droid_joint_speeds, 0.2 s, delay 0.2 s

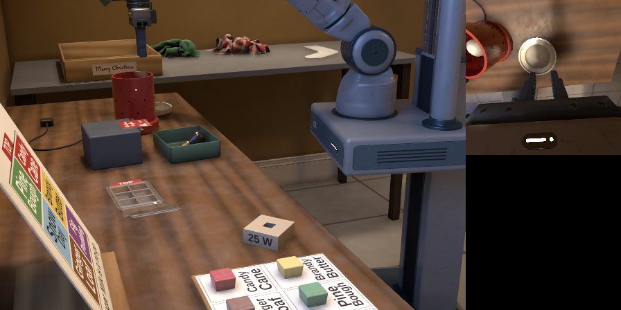R joints 2 45 -40 69 28 77 130, 623 -241 178, -1 1 -100, 18 -98 -1, 26. Torso joints 432. Camera 529 1413 421, -9 -94 -32, -99 10 -2

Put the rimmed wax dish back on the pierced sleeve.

[0.05, 0.20, 0.10, 0.21, 0.11, -0.39, -0.13, 0.76, 0.001]
